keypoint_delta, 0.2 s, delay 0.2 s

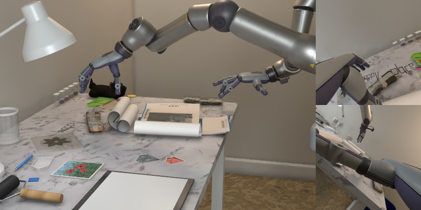R 297 512 1917, -45 90 2, -89 -45 7, 98, tips 134 1 35, 28 115 137, 5 116 138, -21 151 116. L -194 422 1746, -10 99 8, 99 10 3, 101, tips 17 6 137, 28 -111 138, 5 -113 138, -17 -112 134. Camera 1284, 0 26 96, 100 0 0

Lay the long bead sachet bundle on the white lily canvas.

R500500500496498500504502500t500500500i500500500m500500500r500500500 L479511499475497495523502488t500487500i499509500m500509500r502515500
